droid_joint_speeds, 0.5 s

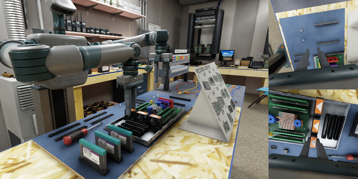R joints 87 13 -84 98 -93 95 -99, 566 26 59, 0 0 -100, 6 -100 0, 22. L joints 118 61 -111 116 103 -87 -34, 517 356 139, 0 0 -100, 100 6 0, 33. Torso joints 634. Camera 993 -475 325, -61 75 -24, 78 63 0

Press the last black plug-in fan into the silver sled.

[-0.04, 0.00, -0.03, -0.03, -0.04, -0.03, -0.02, 1.00, -0.01, -0.01, 0.00, -0.03, 0.00, 0.00, -0.02, 0.74, -0.002]
